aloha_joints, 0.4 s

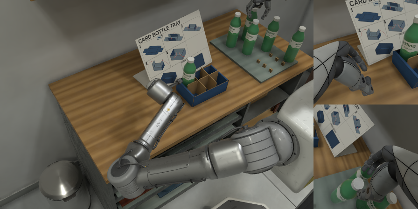R joints 75 77 -77 70 122 -53 -39, 720 -517 255, 0 0 -100, 78 62 0, 46, tips 13 19 134, 26 82 136, 6 82 135, -11 44 71. L joints 35 54 -49 123 34 -60 78, 609 145 141, -1 -42 -91, -100 3 0, 6, tips 17 -35 122, 18 -66 123, 7 -47 80, -11 -43 71. Torso joints 813. Base. Camera -117 688 1115, 54 -37 -75, -56 -83 1
[0.610, 0.935, -0.863, 2.142, 0.599, -1.046, 1.364, 0.06, 0.017, -0.035, 0.122, 0.018, -0.066, 0.123, 0.007, -0.047, 0.080, -0.011, -0.043, 0.071, 1.305, 1.348, -1.343, 1.222, 2.138, -0.931, -0.678, 0.45, 0.013, 0.019, 0.134, 0.026, 0.082, 0.136, 0.006, 0.082, 0.135, -0.011, 0.044, 0.071, 0.813, 0.000, 0.000, 0.000]

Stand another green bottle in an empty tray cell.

[0.610, 0.935, -0.864, 2.141, 0.599, -1.045, 1.364, 0.06, 0.017, -0.035, 0.122, 0.018, -0.067, 0.123, 0.007, -0.047, 0.080, -0.011, -0.043, 0.071, 1.296, 1.340, -1.390, 1.230, 2.150, -0.880, -0.683, 0.34, 0.014, 0.024, 0.134, 0.025, 0.076, 0.136, 0.006, 0.077, 0.135, -0.011, 0.044, 0.071, 0.813, 0.000, 0.000, 0.000]
